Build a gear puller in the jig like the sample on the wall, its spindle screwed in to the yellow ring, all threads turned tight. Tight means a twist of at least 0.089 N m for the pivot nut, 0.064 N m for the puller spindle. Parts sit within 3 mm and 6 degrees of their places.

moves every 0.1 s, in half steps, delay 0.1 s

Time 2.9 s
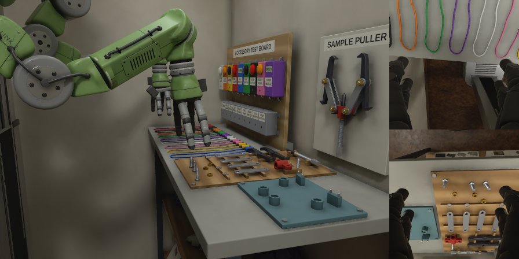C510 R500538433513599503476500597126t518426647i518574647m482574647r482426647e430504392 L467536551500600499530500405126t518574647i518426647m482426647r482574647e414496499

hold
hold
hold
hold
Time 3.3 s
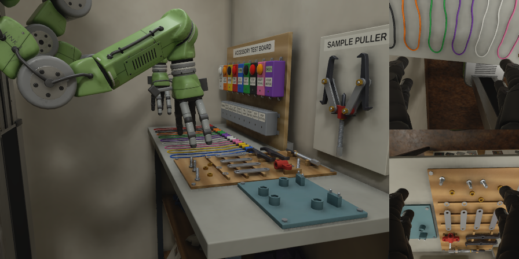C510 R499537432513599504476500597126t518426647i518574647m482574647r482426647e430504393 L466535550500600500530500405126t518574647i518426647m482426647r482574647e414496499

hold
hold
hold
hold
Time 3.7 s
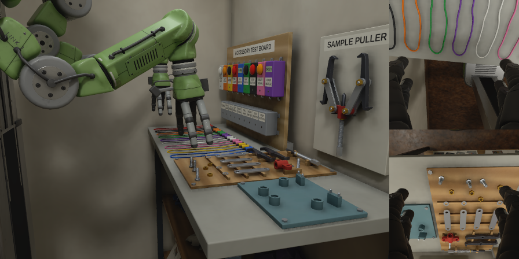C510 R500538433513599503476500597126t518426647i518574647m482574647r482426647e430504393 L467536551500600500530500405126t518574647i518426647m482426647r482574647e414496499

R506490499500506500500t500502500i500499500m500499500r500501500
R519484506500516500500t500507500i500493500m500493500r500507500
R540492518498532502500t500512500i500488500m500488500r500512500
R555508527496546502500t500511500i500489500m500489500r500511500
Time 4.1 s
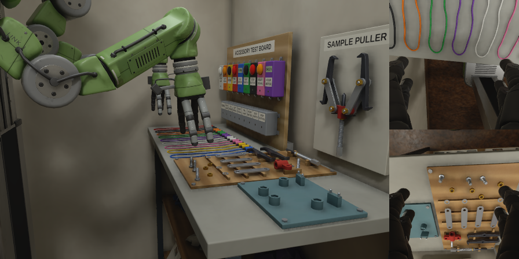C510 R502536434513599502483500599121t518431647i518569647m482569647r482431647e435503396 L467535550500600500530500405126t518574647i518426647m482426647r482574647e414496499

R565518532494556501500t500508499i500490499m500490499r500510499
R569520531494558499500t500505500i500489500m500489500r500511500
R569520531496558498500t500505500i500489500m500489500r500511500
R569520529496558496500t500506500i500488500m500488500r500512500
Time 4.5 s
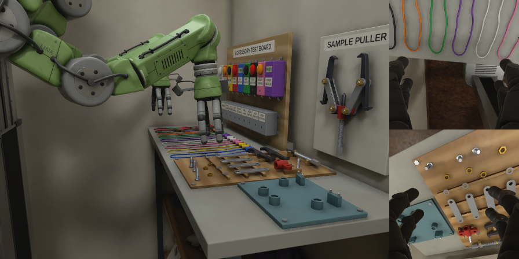C510 R516540440511599493522504597095t518443647i518554647m482554647r482446647e450504406 L467536551500600500530500405126t518574647i518426647m482426647r482574647e414496499

R569520529495558494500t500507500i500489500m500489500r500511500
R569520531495558492500t500508500i500489500m500489500r500512500
R569520531495558492500t500509500i500488500m500488500r500512500
R569520531495558490500t500509500i500488500m500488500r500512500
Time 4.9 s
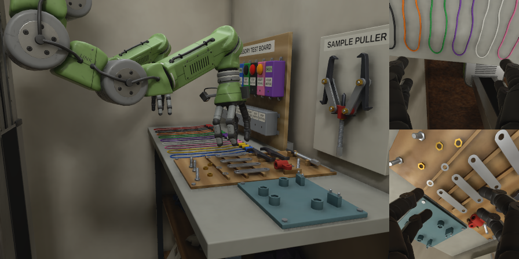C510 R530544447509598485560507580072t518452647i518540647m482540647r482460647e465504416 L467536551500600500530500405126t518574647i518426647m482426647r482574647e414496499

R569520529495558488500t500509500i500489500m500489500r500511500
R567520530495556488500t500509500i500495500m500495500r500505500
R567518530493556487500t500512500i500496500m500496500r500504500
R563520528495552486500t500503500i500494499m500494499r500506499
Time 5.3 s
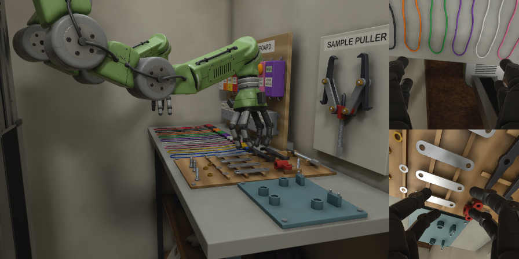C510 R545548453507597476587506549049t518464647i518530647m482530647r482471647e479500426 L467536551500600500530500405126t518574647i518426647m482426647r482574647e414496499

R551520523497542488500t500512497i500479494m500479494r500521494
R536520515497530490500t500504500i500500499m500500499r500499500
R519512506499516494500t500509498i500494498m500494498r500506498
Rt500499501i500510502m500510502r500490502
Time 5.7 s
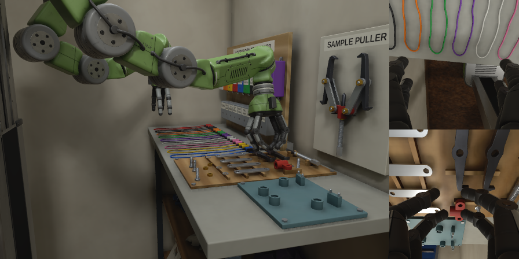C510 R555552458506595470597501523030t518474646i518520644m482520644r482480645e487495432 L467536551500600500530500405126t518574647i518426647m482426647r482574647e414496499

R498500496502500498500i500507502m500507502
hold
R498500496504500500500t500502501i500499501m500499501r500502501
R501504494522498504500t500504500i500496500m500496500
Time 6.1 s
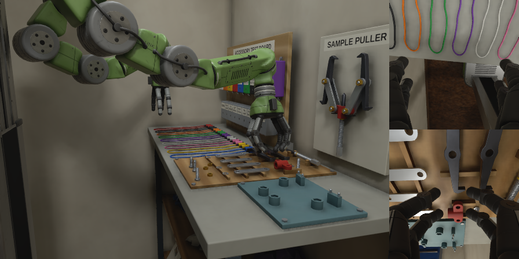C510 R555553458507596471598500522037t518473646i518526646m482526646r482474646e487496432 L467536551500600500530500405126t518574647i518426647m482426647r482574647e414496499

R501510492539498508500t500505500i500495500m500495500r500504500
R499514492531498507500t500507498i500490497m500490497r500509497
R499516494t500502500i500499500m500499500r500501500
R498520498i500501501m500501501
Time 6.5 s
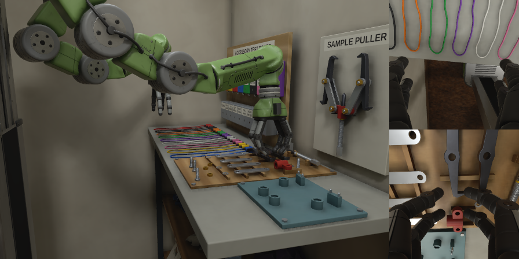C510 R555555457503599490597500523022t518480646i518519645m482519645r482481645e487500425 L467536551500600500530500405126t518574647i518426647m482426647r482574647e414496499

R498522498502500500500t500498501
R498518500
R498512498
hold
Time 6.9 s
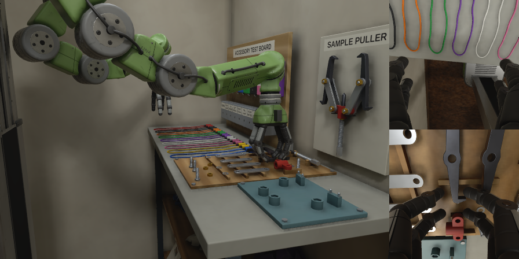C510 R555560457502600490597500523026t518479647i518521647m482521647r482479647e486501425 L467536551500600500530500405126t518574647i518426647m482426647r482574647e414496499

hold
hold
hold
hold
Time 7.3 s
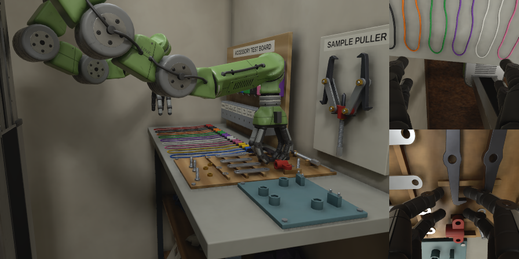C510 R555560457503600491597500523026t518479647i518521647m482521647r482479647e486501425 L467536551500600500530500405126t518574647i518426647m482426647r482574647e414496499

hold
hold
R498498496
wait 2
R498498498
hold
Rt500505500i500495500m500495500r500505500
hold
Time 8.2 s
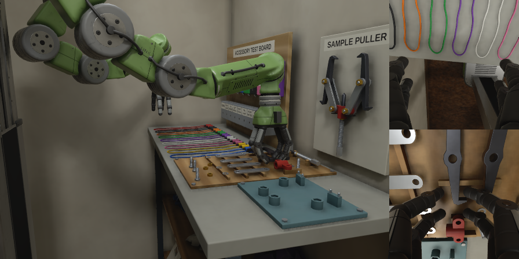C510 R555560457503600491597500523024t518480647i518520647m482520647r482479647e486501425 L467536551500600500530500405126t518574647i518426647m482426647r482574647e414496499

Rt500505500i500494500m500494500r500505500
Rt500505500i500494500m500494500r500505500
Rt500505500i500494500m500494500r500505500
Rt500505500i500494500m500494500r500505500
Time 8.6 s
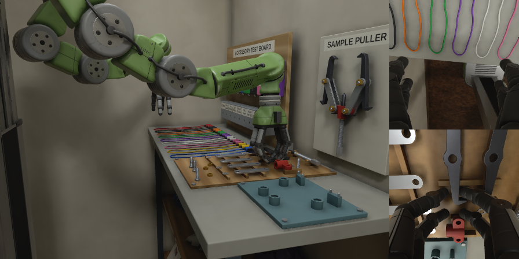C510 R555560457503600491597500523010t518487647i518513647m482513647r482486647e486501425 L467536551500600500530500405126t518574647i518426647m482426647r482574647e414496499

Rt500505500i500494500m500494500r500505500
Rt500500499i500499500m500494500r500505500
R498498498m500494500r500505500
Rr500505500
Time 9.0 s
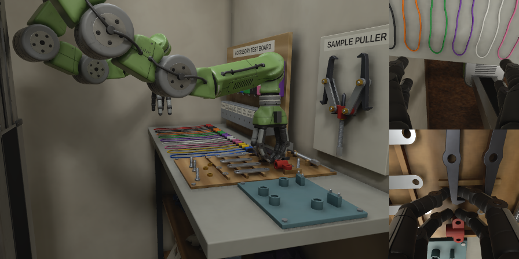C510 R555560457503600491597500523009t518487647i518512648m482507647r482492647e486501425 L467536551500600500530500405126t518574647i518426647m482426647r482574647e414496499

Rt500503499i500494498m500496498r500503499
Rt500507498i500489496m500492495r500507496
R498482498t500505499i500492497m500495497r500504497
R498454500
R497426506m500495498r500504498
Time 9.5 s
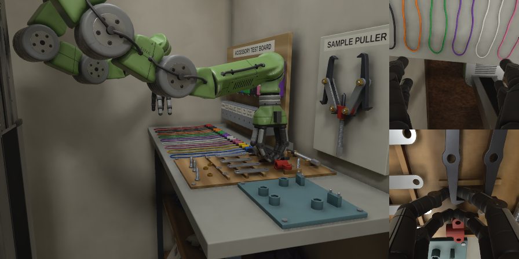C510 R555558457503600491597500523007t518488647i518511647m482505646r482493646e486501425 L467536551500600500530500405126t518574647i518426647m482426647r482574647e414496499

R495408513t500505498i500492497r500505498
R491400515498500500500t500506498i500491497m500493497r500506498
R485398512496500500500t500507497i500490496m500492496r500508497
R472414483490500499500t500508497i500489495m500491496r500509496
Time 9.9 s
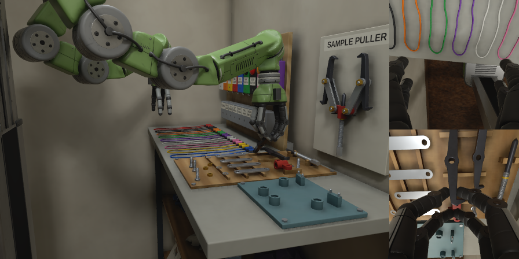C510 R554539460503599490597499523006t518488647i518510647m482505646r482493646e487494427 L467536551500600500530500405126t518574647i518426647m482426647r482574647e414496499

R460442438482500498500t500509496i500488494m500490495r500510495
R450468398478500496500i500487494
R446484379475500494500
R447492373473500495500
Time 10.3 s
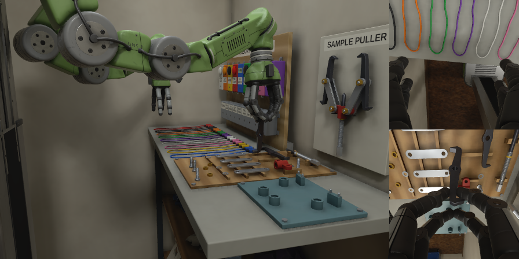C510 R546528446507597479597499523006t518488647i518510647m482505646r482493646e477492420 L467536551500600500530500405126t518574647i518426647m482426647r482574647e414496499

R449496372474500497500
R449498372474500497500
R449498372472500497500
R447498375472502497500
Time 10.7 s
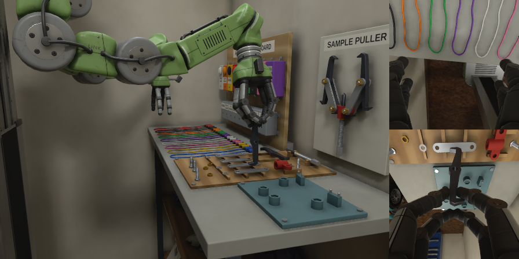C510 R536528420511592463597498524006t518488647i518510647m482505646r482493646e462495409 L467536551500600500530500405126t518574647i518426647m482426647r482574647e414496499

R447496375473502495500
R447496373473500495500
R447498373471500495500
R453508390472502497500
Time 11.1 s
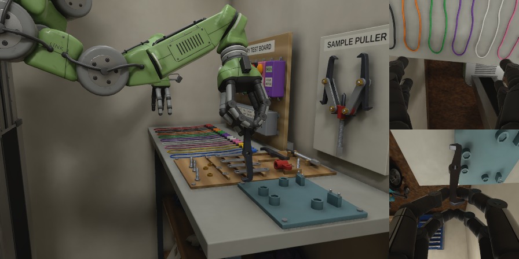C510 R526526394515583447597498524006t518488647i518510647m482505646r482493646e447501400 L467536551500600500530500405126t518574647i518426647m482426647r482574647e414496499

R464524419474502497500
R479528450480500496500
R490518477488500497500
hold
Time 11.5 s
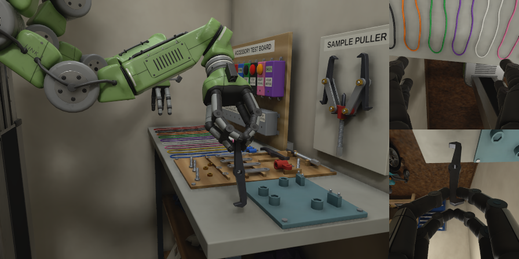C510 R520530379517574435597499524006t518488647i518510647m482505646r482493646e439507397 L467536551500600500530500405126t518574647i518426647m482426647r482574647e414496499

hold
hold
hold
R501508492492500499500
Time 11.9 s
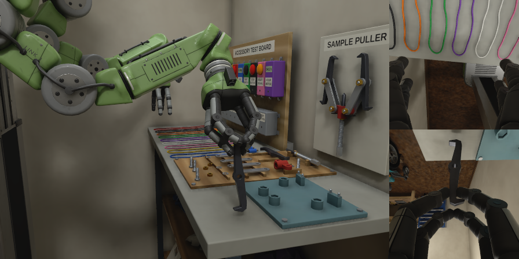C510 R520531379517573434597500524006t518488647i518510647m482505646r482493646e439507397 L467536551500600500530500405126t518574647i518426647m482426647r482574647e414496499

R505516487484500498500i500488495
R503520490486500497500
R500516498
R495514511504500500500
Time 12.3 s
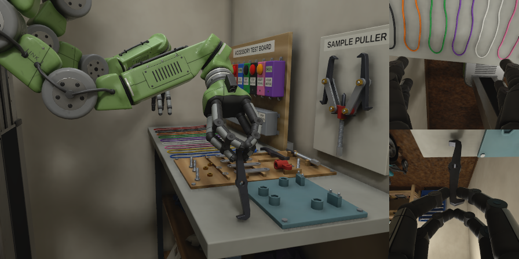C510 R521534377517567428597500524006t518488647i518510647m482505646r482493646e439510397 L467536551500600500530500405126t518574647i518426647m482426647r482574647e414496499

R490512523508500501500
R488520537513500505500
R486530546517500506500
R487540550521500506500
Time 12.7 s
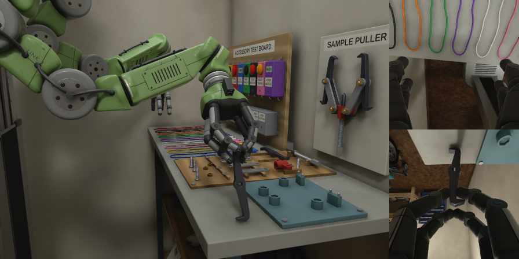C510 R519536384517571432597500524006t518488646i518510647m482505646r482493646e440509398 L466536551500600500530500405126t518574647i518426647m482426647r482574647e414496499

R487550548523500506500
R486558546523500506500
R486564542523500506500
R489562531522500504500
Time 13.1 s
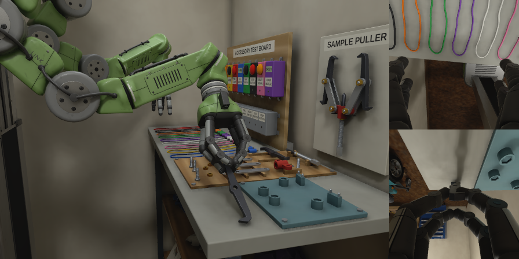C510 R517547394513581443597501524006t518488646i518510647m482505646r482493646e439512398 L467536551500600500530500405126t518574647i518426647m482426647r482574647e414496499

R492552521520500504500
R495542513518500504500
R497536506517500504500
R498524502
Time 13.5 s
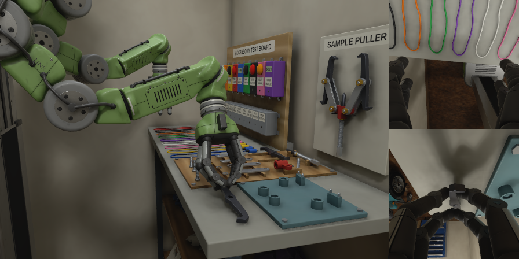C510 R515558398511589455597501524006t518488646i518510647m482505646r482493646e439516397 L467536551500600500530500405126t518574647i518426647m482426647r482574647e414496499

R498514500
R498506498502500500500
hold
hold
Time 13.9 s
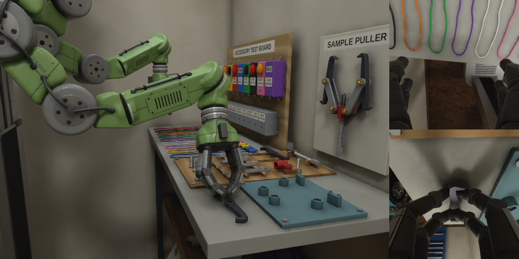C510 R515561399510590458597501523006t518488646i518510647m482505646r482493646e438517397 L467536551500600500530500405126t518574647i518426647m482426647r482574647e414496499

hold
Rt500505498i500494498m500495498r500505498
R500496500t499500500i500499500m500499500r500501500
Rt500499500i500501500m500501500r500499500
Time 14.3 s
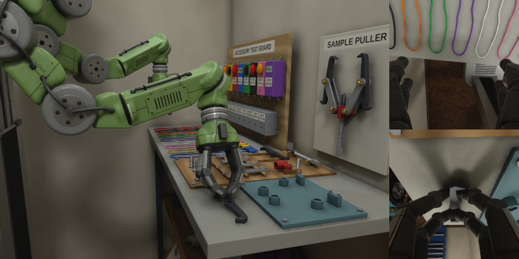C510 R515561399510590458597500524007t518488647i518511647m482505646r482492646e438517397 L467536551500600500530500405126t518574647i518426647m482426647r482574647e414496499

Rt500498500i500501500m500502500r500499500
Rt500498499i500502499m500502499r500498499
Rt500497500i500503500m500503500r500497500
Rt500492500i500509499m500513500r500490500
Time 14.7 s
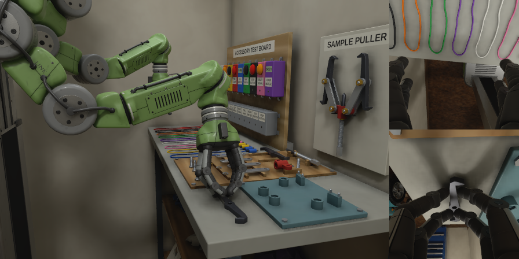C510 R515561399510590458597500524012t518485646i518513647m482508646r482490646e439517397 L467536551500600500530500405126t518574647i518426647m482426647r482574647e414496499

R496496500500498500500i500509500m500513501r500489501
R495484507502492504500t500496500m500511500
R491472515507484507500i500503500m500505500
R489472527514472515500r500498500
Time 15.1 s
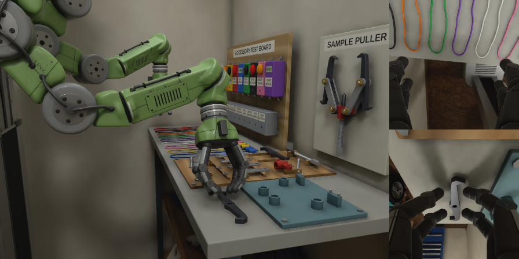C510 R515558400510591460596502529027t518478646i518521647m482521646r482480646e438515397 L467536551500600500530500405126t518574647i518426647m482426647r482574647e414496499

R484478538518460520500
R480482544520452522500r500499500
R480482546522450520500
R480482546522450518500
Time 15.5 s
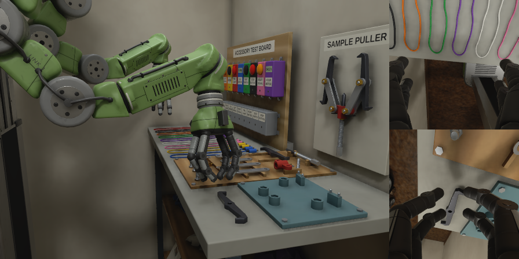C510 R511554410507597476581509558027t518478646i518522647m482521646r482479646e438512397 L467536551500600500530500405126t518574647i518426647m482426647r482574647e414496499

R480484546522450518500
R480484546523450514500e498478498 Le500502500
R482486544523452512500
R483492536521460508500
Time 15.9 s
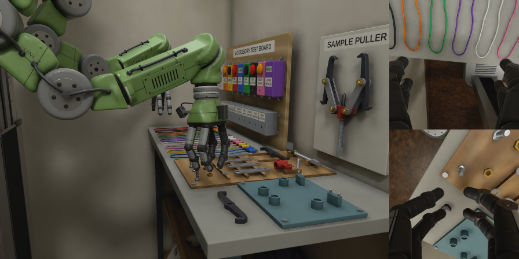C510 R507551420502600493554505584027t518478646i518522647m482521646r482479646e437508396 L467536551500600500530500405126t518574647i518426647m482426647r482574647e414496499

R487500527517468506500
hold
R498500504504494500500
hold
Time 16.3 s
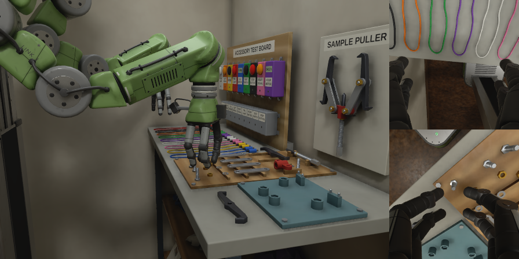C510 R506551424500600500541500591027t518478646i518522647m482521646r482479646e437508396 L467536551500600500530500405126t518574647i518426647m482426647r482574647e414496499

R498500498500500500500
hold
hold
R498508498500504500500t500503500i500497500m500498500r500503500
R498520496500506500500t500502499i500496499m500497499r500503499
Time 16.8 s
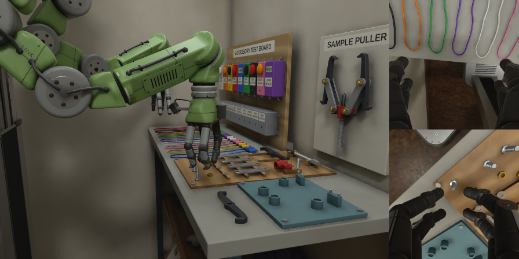C510 R506552424500600500542500591026t518479646i518521647m482521646r482479647e436509396 L467536551500600500530500405126t518574647i518426647m482426647r482574647e414496499

R498524496t500506498i500491497m500491497r500509497
R498520498t501500500i500499500m500500501r500501500
R498512500t500502500i500497500m500497500r500503500
R498508500t500499502i500502502m500502502r500497502
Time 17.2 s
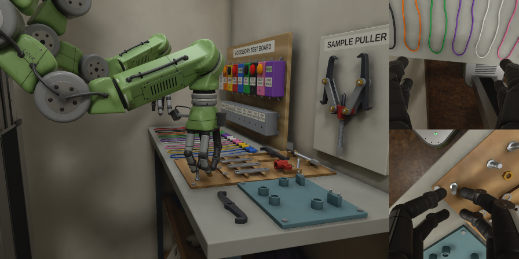C510 R506556424500600500544500590018t519482646i518516646m482517646r482484646e436511396 L467536551500600500530500405126t518574647i518426647m482426647r482574647e414496499

Rt500501500i500498500m500497499r500502500
Rt500500501i500502501m500502501r500498501
R498500498
hold
Ri500501500m500501500
hold
Rt500506500i500494500m500494500r500505500
Ri500495500m500495500
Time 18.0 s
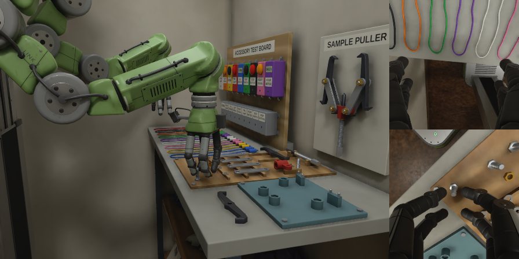C510 R506557424500600500544500590017t518484647i518517647m482517647r482483647e436511396 L467536551500600500530500405126t518574647i518426647m482426647r482574647e414496499

Rt500506500i500494500m500494500r500506500
Rt500506500i500494500m500494500r500506500
Rt500506500i500494500m500494500r500506500
Rt500501500i500499500m500494500r500506500
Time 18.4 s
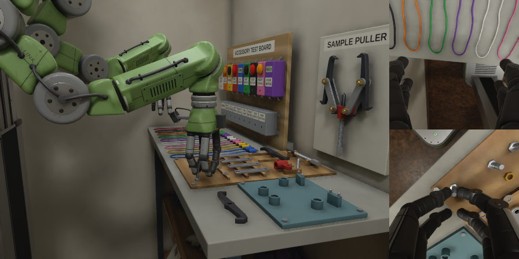C510 R506557424500600500543500590004t518491648i518511648m482510647r482490647e436511396 L467536551500600500530500405126t518574647i518426647m482426647r482574647e414496499

Rt500503499i500497499
Rt500506497i500492496m500495497r500505497
Rt500510496i500487495m500491495r500509495
Ri500487495
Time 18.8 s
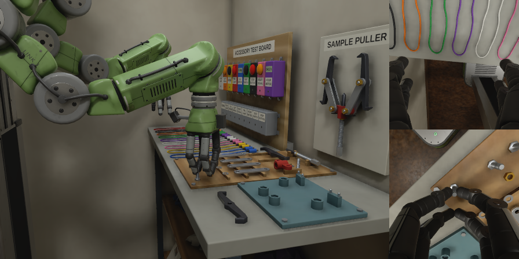C510 R506557424500600500544500590003t518492647i518511647m482506646r482494646e436511396 L467536551500600500530500405126t518574647i518426647m482426647r482574647e414496499

R504486496
R513466491
R538460480500502500500
R571472463500504500500
